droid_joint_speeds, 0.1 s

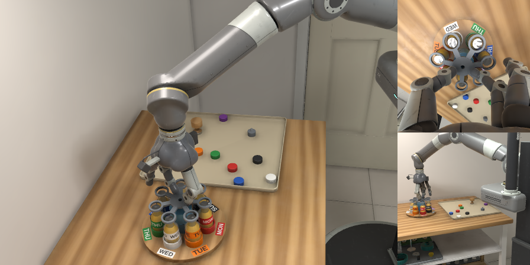R joints -22 60 -4 59 -16 71 49, 736 243 130, 0 -1 -100, 63 -78 1, 29, tips 0 -28 175, 30 96 176, 0 24 178, -30 95 176. Torso joints 882. Camera 649 1055 864, 3 -82 -57, -100 2 -8

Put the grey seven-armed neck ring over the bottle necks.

[0.00, -0.03, 0.00, 0.04, 0.01, -0.02, 0.01, 0.91, 0.000, 0.000, 0.000, 0.000, 0.000, 0.000, 0.000, 0.000, 0.000, 0.000, 0.000, 0.000, 0.000]
